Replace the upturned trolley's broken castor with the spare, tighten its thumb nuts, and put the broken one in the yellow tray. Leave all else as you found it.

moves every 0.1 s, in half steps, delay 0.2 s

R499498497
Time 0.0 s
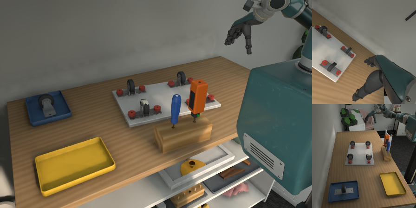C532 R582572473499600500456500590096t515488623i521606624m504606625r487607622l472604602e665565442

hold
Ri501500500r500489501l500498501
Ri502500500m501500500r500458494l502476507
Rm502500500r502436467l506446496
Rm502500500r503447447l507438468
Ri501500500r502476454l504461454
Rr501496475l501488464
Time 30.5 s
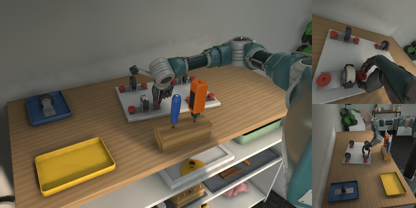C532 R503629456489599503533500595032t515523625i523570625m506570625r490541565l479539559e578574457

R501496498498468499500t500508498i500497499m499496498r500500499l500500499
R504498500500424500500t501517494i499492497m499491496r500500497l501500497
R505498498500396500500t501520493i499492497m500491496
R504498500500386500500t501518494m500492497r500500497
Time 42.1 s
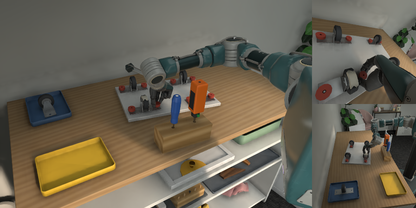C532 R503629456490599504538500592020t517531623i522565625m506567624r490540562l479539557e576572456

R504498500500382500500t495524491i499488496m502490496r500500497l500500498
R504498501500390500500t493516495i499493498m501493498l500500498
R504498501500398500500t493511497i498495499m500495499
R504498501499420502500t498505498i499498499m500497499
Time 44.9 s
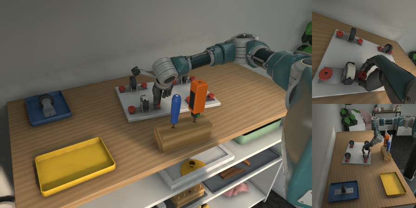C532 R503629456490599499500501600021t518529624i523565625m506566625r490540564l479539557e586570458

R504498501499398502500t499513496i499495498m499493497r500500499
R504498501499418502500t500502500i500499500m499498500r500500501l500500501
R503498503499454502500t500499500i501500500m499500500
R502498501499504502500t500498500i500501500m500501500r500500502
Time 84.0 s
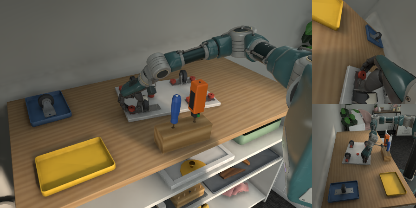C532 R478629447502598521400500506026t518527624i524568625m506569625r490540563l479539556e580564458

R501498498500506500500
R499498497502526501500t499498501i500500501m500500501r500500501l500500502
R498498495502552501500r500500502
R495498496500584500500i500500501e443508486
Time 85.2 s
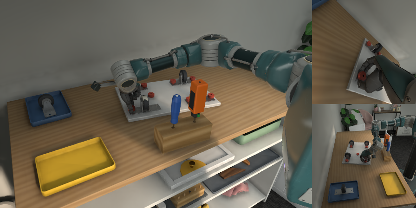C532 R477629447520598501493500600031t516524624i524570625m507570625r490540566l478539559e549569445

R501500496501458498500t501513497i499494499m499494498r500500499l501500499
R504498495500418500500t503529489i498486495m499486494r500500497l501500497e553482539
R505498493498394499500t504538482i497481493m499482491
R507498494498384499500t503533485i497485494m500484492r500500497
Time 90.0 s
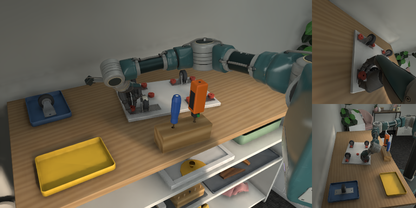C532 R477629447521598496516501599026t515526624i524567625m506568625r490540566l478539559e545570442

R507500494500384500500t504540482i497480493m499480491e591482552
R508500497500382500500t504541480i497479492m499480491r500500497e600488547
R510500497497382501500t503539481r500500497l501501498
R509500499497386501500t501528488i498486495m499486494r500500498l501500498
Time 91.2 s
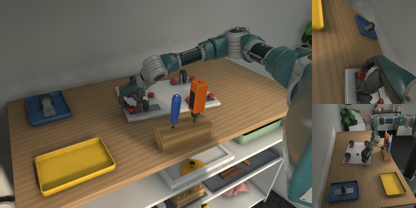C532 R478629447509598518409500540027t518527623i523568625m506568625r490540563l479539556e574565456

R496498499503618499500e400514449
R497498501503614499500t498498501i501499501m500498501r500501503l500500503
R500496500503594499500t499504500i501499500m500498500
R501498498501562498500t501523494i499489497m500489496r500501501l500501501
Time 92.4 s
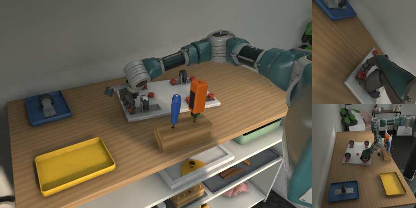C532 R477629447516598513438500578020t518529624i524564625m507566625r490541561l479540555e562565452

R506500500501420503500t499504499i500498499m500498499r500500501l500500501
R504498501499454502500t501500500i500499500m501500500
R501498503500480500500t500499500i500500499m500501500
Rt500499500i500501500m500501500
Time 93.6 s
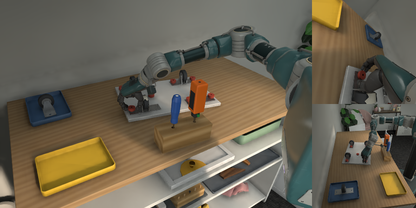C532 R478629448501598521400500506032t518524624i523570625m506570625r490540560l478540554e580563458

R495500496501604498500i500501500r500500502l500500502e417508475
R494498500503616499500t499500500r500500502
R496498500504618500500r500500502e395508456
R497500501503618499500t499500500l501500501
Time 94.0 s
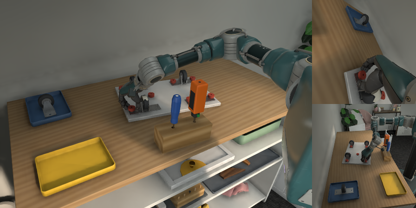C532 R478629447512598515419501558032t516523624i524570625m506570625r490541564l478540557e569565455

R497496501503614499500t499502500i500498500m500497500l501499502
R501498498501594498500t500505500i500496500m500495500e431516453
R501498498501564498500
R503498499501512498500t500501500i500499500m500499500
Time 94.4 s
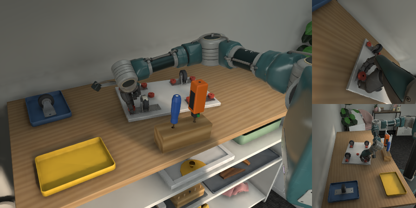C532 R477629448520598501492501600032t515523624i523570625m506570625r490541566l479540558e549568445

R504500495501462498500t501511497i500497499m500495498r500500499l500500499
R504498495500420500500t502524492i499490497m499488495r500500497l500500497e552482538
R502498494500396500500t504536485i498483495m499482492
R504498495500386500500t503535484i498484494m499482492r500500497
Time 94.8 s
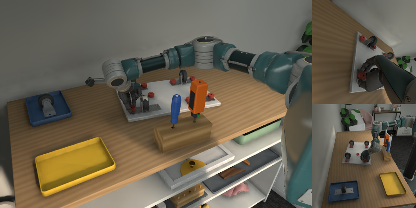C532 R477629447521598498505500600025t516527624i523567625m506567625r490540566l479539559e547569443

R506498496499382502500r500500497l501501498e600486547
R506498496497382501500t501531486i498486495m500485493l501501498
R505498498497386501500t500522492i498490497m500489496
R505498498499406502500t500507498i499496499m500496499r500500501l500499501
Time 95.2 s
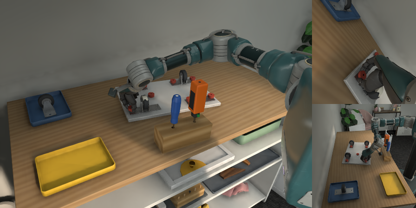C532 R478629447516598514431500572020t517530623i524565624m505565625r490540562l479539556e564565453

R503498499501436503500t500499500i500499500m500501500e543492511
R501498498499486502500t499498500i500501500
R498498499500536500500t499498500i500501500m500502500
R496500499500578500500t499498500i500502500m500502500
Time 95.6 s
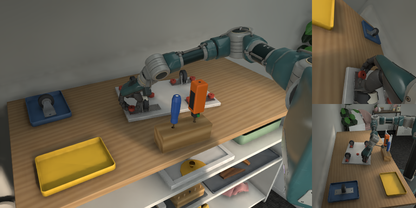C532 R478629447503598521401500513023t518529624i524567625m505566625r491540562l479539556e579564458

R496498499500606500500
R496498499502616501500e404506466
R496498500503618499500t500499500m500501500r500500501l500500501
R495498502503618499500t499498500r500500502
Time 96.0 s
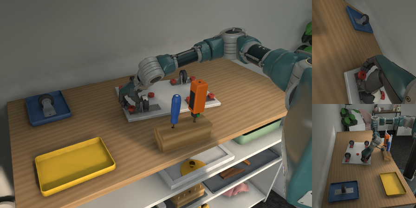C532 R478629447512598516419501558028t517526624i524569625m505569625r491540562l479539556e569565455

R497498501503614499500t498501500i500499500m501498500r499500504l500500503e409518446
R500498500503594499500t499503501i500497501m501496500
R501496498501562498500
R503498497501498498500t500499500i500501500m501500500
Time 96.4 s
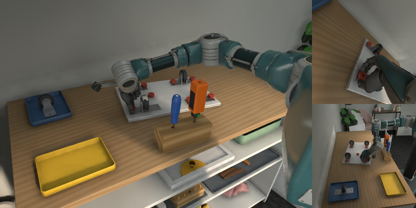C532 R477629447520598501491501600029t516525624i524569625m505569625r490540564l479539558e549568445

R504498495500438500500t501515496i499495498m500492497r500500498l500500499
R505498493500402500500t503527490i498488496m499486494r500500497l501500497e568482545
R505498493500388500500t502529489i498487496m499486494e581478550
R506498496500384500500t502530487i498486495m499485493r500500497l501501497e595480549
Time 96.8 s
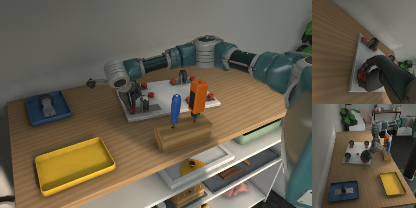C532 R477629447521598501495500600025t516527624i524567625m507567625r490540566l478539559e549568445

R508498497498382499500t501529487m500485493r500500497l501501497
R507498499498384499500t500527489i498487496m500485494
R506498500499392502500t498521492i499490497m500489495r500500498l500500498e587494524
R504498500499422502500t499508498i500496499m500496499r500500501l500500501
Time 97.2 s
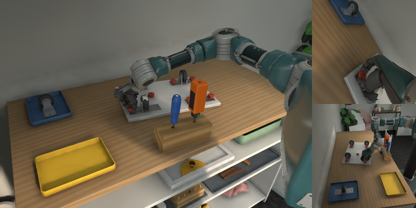C532 R478629447514598516422501563021t518530623i523566624m505566625r490540562l479540556e567565454

R502498501499456502500t500499500i500501500m499500500
R500498500499480502500t500499500m500501500
Rt500499500i499502500m500502500
Rt499499500i500502500m500502500
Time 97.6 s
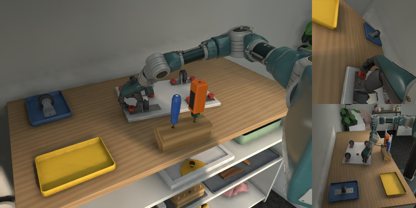C532 R478628447502598521400501509023t519529624i524567625m505567625r490540561l479540555e580564458

Rm500502500
hold
Ri500498500
R501500498500510500500t499500499
R501500498500532500500t498500499
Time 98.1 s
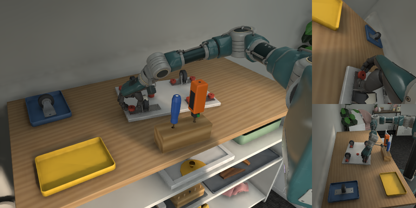C532 R478628447501598521400500506028t519526624i524570625m505569625r490540562l479540556e580564458

R499500497500562500500e463504491
R495498496501592498500
R494498498503610499500t501500501e406506471
R496498499503616499500
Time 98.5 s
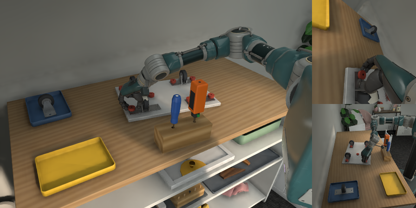C532 R478629448506598519405500530028t518526623i524568625m505570625r490540562l479540556e576564457

R496496500503618499500e400512453
R497496501503618499500t501501500
R498498499503608499500t497499500i500497500m501496500r500500504l500499504e418516447
R500500500503584499500t499518495i499492498m501491497r500500503l500499503
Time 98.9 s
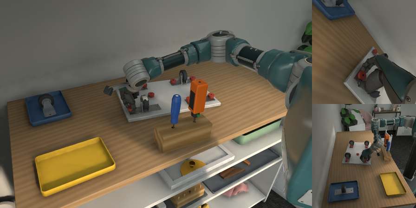C532 R477628447519598507459501591028t518525624i524568625m505570625r490540562l479540556e557566450

R501498498503544499500t502539483i498482494m500481492r500501500l501500500
R503498497501492498500t507552469i497474489m499475487r500500497
R504496495500444500500t506546473i497477490m499476488r500500497
R506496496500408500500t504542477i495479492r500500497l500500498e562478544
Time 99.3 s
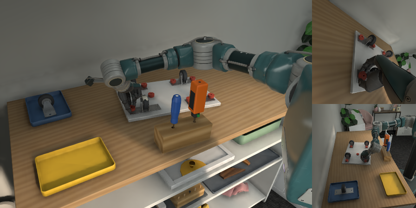C532 R477629447520598496517500598021t516529623i524565624m506567625r490540565l479539558e544569441

R507496499500390500500t499533483i492490496m502479490r500500497l500500498
R512498498499382497500t497525489i496495498m495482492l500500498
R509496495498380499500t499509498i498493499m497496501r500501497l500501498e601488543
R507500494500380500500t497478508i501508503m500513507r500500503l500500502e598488535
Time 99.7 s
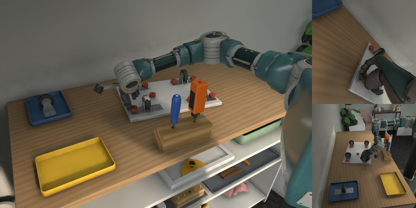C532 R477629447519598508460500592000t519549617i524555622m509555620r490540561l479540555e556566449

R505500493499392502500t497476508i500510503m500514506e585492525
R506504496497414501500t497471506i501512501m500516503r500500503e562498516
R508504497499454502500t497469506i500508500m500509501r500500502l500500502
R508504501500506500500t497471504r500500502
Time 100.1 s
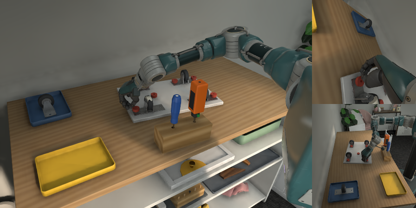C532 R477628447507598520405500532000t517547619i524563625m507562624r490540562l478540556e575564457

R506506500501554498500t497473502l500500502
R503508499501590498500t497476501r500500502
R499506497500610500500t498480500r500500502e414512472
R497502497502618501500l501500501
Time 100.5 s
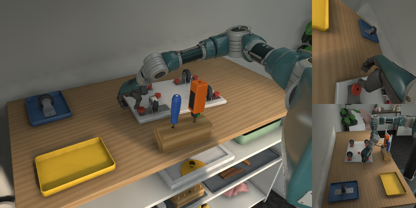C532 R477627448507598520405500530030t515525624i524570625m506571625r490540564l478540558e576563457

R497500497504618500500t500495501e398510454
R498500499503618499500t501511501
R497494501503606499500t502509500i500496500m500495500
R500496500503584499500t501512500
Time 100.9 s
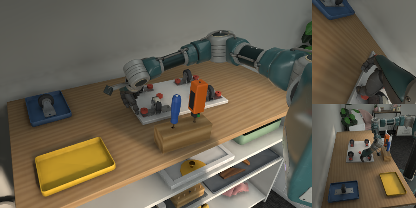C532 R478629447519598508459501591049t513506624i524571625m507571625r490540566l479540559e557566450

R501498498503538499500t501513500i500496500m500495500
R501498496500472500500t501507499m500498499e517490511
R504498495500420500500t502524494i499488497m499488496r500500498l500500499
R507500494500394500500t500503500i500499500m499500500r499500500l500499500
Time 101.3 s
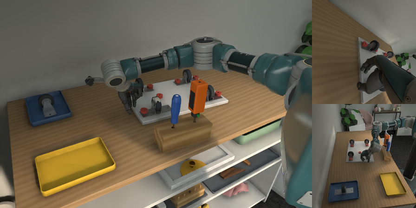C532 R477628447520598497516500599031t515520625i524567625m507566625r490540566l479540559e545569442

R505500493500384500500t500509498i499496499m500497499r500500499e588484550
R505498493498382499500t499493503i500505502m501506502r500500501e598484546
R507498494498384499500e598490540
R506496496499386502500i501503501e596492530
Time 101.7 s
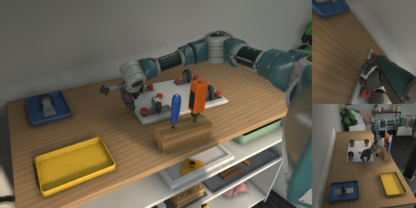C532 R478629447518598511448500586015t516532623i523562624m506562624r490540565l479539559e559565451

R506500496499400502500t500494500i501506500m500506500
R503494499499434504500t500494500i500506500m500506500
R501500498499466502500i500505500
R499498497499486502500
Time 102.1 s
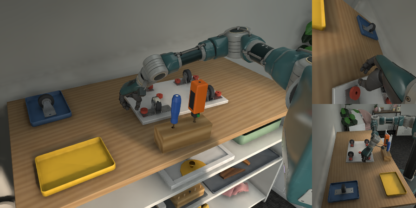C532 R478628447505598521402501522023t515528625i524565625m507566625r490540566l479539559e578564457

hold
hold
hold
R501492498
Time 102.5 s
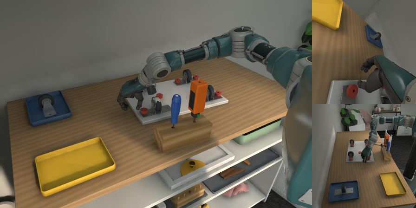C532 R478628447501598521400500506032t515523625i524570626m507571625r490540566l479539559e580564458

R501482498
R501470498
R501464496t500498500i500502500m500502500
R501460496i500503500
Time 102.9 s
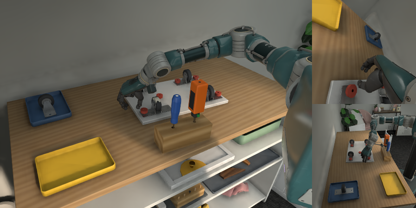C532 R478627448501598521400500506033t515523625i524570625m507571625r490540566l479539559e581563458

R501460496t500498500
R501464498i500501500e501480498
R501470498e496480499
R499480497e500496500
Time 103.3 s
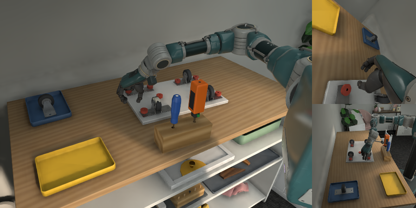C532 R478619447501598521400500506036t515521625i524573626m507572625r490540566l479539559e582561458

Re500500500
hold
hold
R521484491500512500500
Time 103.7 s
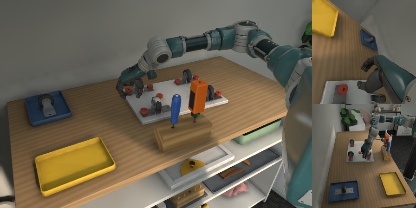C532 R478615447501598521400500506037t515521625i524573626m507573625r490540566l479539559e582559458

R541472484500522500500
R551478482500528500500
R551496482501530498500
R536504486501522498500
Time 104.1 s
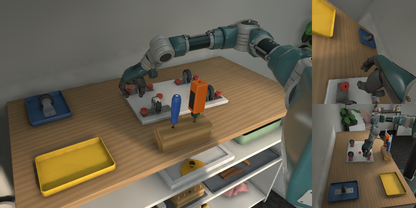C532 R482612446503598520401500514037t515521625i524573626m507573625r490540566l479539559e584558459

R518504492501510498500
R509500495500504500500
R506500496500502500500
hold
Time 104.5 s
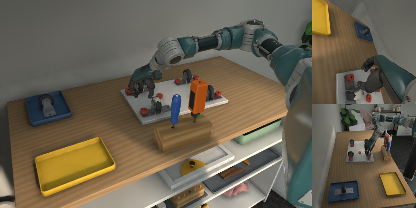C532 R490612444506598520404500529037t515521625i524573626m507573625r490540566l479539559e588558459

hold
hold
R503516497500486500500i500499500
R504534495500470500500
R506546496500462500500
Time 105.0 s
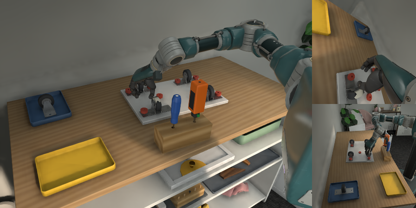C532 R491612444506598520405500530037t515521625i524573626m507573625r490540566l479539559e588558459

R506550496500462500500
R503548497500472500500
R501542496499482502500
R501528496499490502500
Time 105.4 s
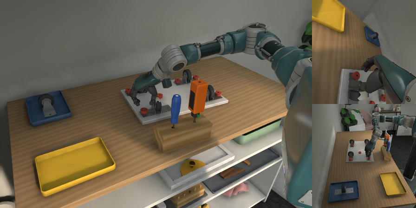C532 R491621443502598521400501506037t515521625i524572625m507573625r490540566l479539559e592561459

R503514497
R501506498500498500500
R501502498
hold
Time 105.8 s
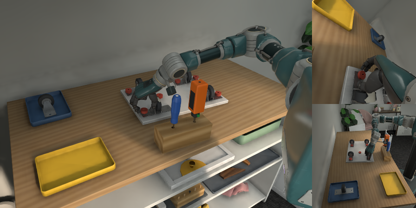C532 R491628443499598521400500497036t515521625i524572625m507573625r490540566l479539559e593563459

hold
hold
R499500497502522501500e487498499
R496500499502546501500
R495498496502572501500
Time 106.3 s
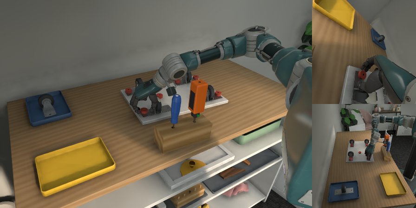C532 R491628443499598520400500496036t515521625i524572625m507573625r490540566l479539559e593564459

R495500496500594500500e426502492
R494500498500602500500
R496496500503604499500
R498498499503604499500
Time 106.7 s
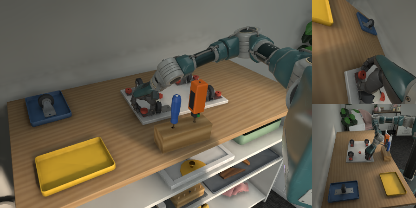C532 R491629443509598518411500545036t515521625i524572625m507573625r490540566l479539559e583564458

R498498499503602499500t500503500i500497500m500498500e411510469
R500498500501584496500t500506500i500495500m500495500
R500496500501556496500i500495500
R501498496501510498500t500505500i500495500m500495500
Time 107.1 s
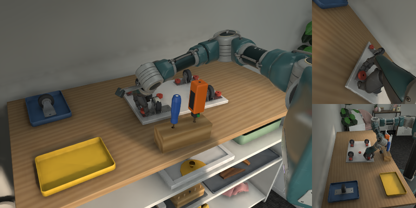C532 R490629443518598507466500594036t515521625i524572626m507572625r490540566l479539559e564566453

R502500494500466500500t500505499m499498500
R504500495500430500500t502519494i499490497m499492497r500500498l500501498
R506500496500408500500t503532487i498484494m499486494r500500497l501500497e578482531
R506498496500398500500t502529488
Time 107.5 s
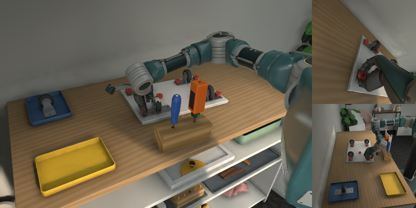C532 R490628443520598505478500598026t515527625i524567626m507568625r490540566l479539559e561567452

R506498496500396500500t501526490i498485495r500500497l501501497
R505498498498394499500t501524492i497486496r500500497l501500497e596490519
R505498498498398499500t500518494i498490497m500491497r500500498l500500498
R504498500499416502500t500506498i499496499m500497499r500500501l500499501
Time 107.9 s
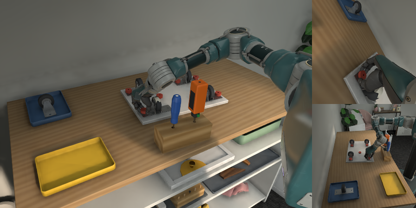C532 R491629443513598517419500559021t516530624i525565625m506566624r490540563l479539556e578565457

R504498500499442504500t500500499i501500500m500501500
R501498498499488502500t500499500i500501500m500501500
R499498497500534500500t500499500i500502500m500502500r500500501
R497500497500570500500t500498500i500502500m500502500
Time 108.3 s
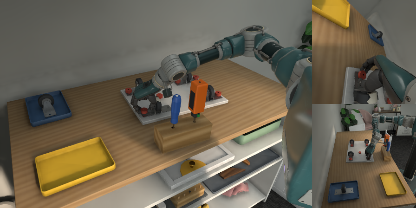C532 R491629443501598521400500502023t517529624i525567625m506567625r490540562l479539556e592563459

R496500499500592500500m500502500e430506491
R496498499502602501500
R496496500502606501500t500498500l500500501e405502479
R496500500503606499500t499498500i499501500r500500501
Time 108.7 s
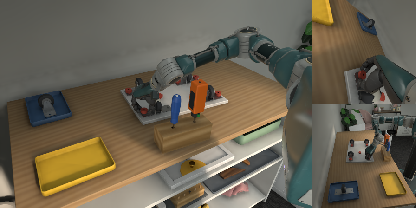C532 R491629443510598518410501544028t516527624i525569625m506570625r491540563l479539556e583564458

R497498501503602499500t499500501i499497500m501498500r500500503l500500503
R498496499501582498500t499503501i499496500m501496500
R501498498501554498500
R503498497501498498500t500505499i499497499e496494499
